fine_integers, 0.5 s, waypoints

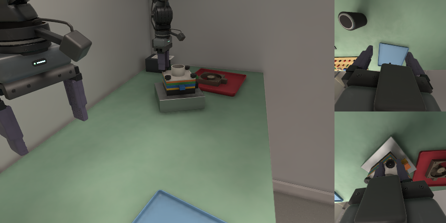R 462 -249 158, 1 0 -100, 19 -98 0, 35. L 251 390 269, 0 0 -100, 0 -100 0, 94. Base. Camera -56 527 453, 47 -73 -50, -84 -54 -2
46160,-24921,15788,31272,2956,88,3477,25115,38990,26877,-31407,-7,-1,9400,0,0,0

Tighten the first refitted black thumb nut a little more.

46057,-24882,19076,29413,11065,-20,3477,25128,38978,26877,-31407,-8,-3,9400,6,-8,-1
